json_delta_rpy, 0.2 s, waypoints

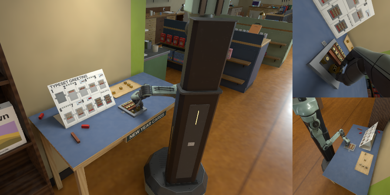R 105 342 44, 29 -29 -91, 77 64 4, 8, tips 20 38 148, 21 77 150, 8 54 76, -13 52 68. Base. Camera -1082 460 835, 85 -12 -51, -11 -99 4

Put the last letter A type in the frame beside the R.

{"arm": {"position": {"x": -14.3, "y": 15.7, "z": -2.0}, "rotation": {"roll": -0.3, "pitch": -0.3, "yaw": 0.4}, "grip": 0.00, "thumb": {"thumb_x": 1.1, "thumb_y": 12.5, "thumb_z": -3.2}, "index": {"index_x": 1.2, "index_y": -11.8, "index_z": -3.7}, "middle": {"middle_x": 0.0, "middle_y": -0.7, "middle_z": 0.6}, "ring": {"ring_x": 0.0, "ring_y": -0.6, "ring_z": 0.3}}, "base": {"forward": -0.2, "left": -0.1, "turn_left": 0.0}}
